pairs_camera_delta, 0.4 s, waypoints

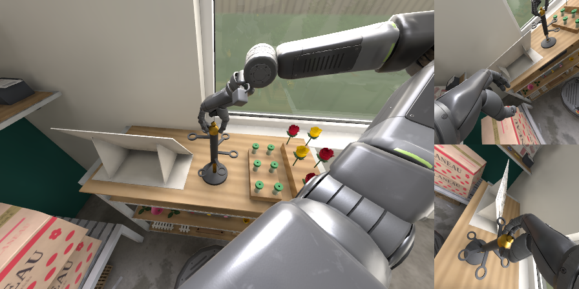R -10 -51 471, 0 69 73, -95 -24 22, 29, tips 13 25 124, 24 68 125, 6 68 125, -10 42 56, -22 42 51. L -430 122 141, 0 69 73, -17 72 -68, 46, tips 15 -16 124, 24 -77 126, 6 -77 125, -10 -40 66, -22 -39 60. Base. Head -35 47. Camera 589, 0 -69 -73

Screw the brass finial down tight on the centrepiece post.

R: position x=+1 y=+0 z=-1 rotation rx=+0.0 ry=-4.1 rz=-4.5 grip=+9 thumb thumb_x=+0 thumb_y=-4 thumb_z=+0 index index_x=+0 index_y=+5 index_z=+0 middle middle_x=+0 middle_y=+4 middle_z=+0 ring ring_x=+0 ring_y=+0 ring_z=+0 little little_x=+1 little_y=-1 little_z=+1 | L: position x=+0 y=+0 z=+0 rotation rx=+0.0 ry=+0.0 rz=+0.0 grip=-1 thumb thumb_x=+0 thumb_y=-1 thumb_z=+1 middle middle_x=+0 middle_y=-1 middle_z=+1 ring ring_x=+0 ring_y=+0 ring_z=+0 little little_x=+0 little_y=+0 little_z=+0
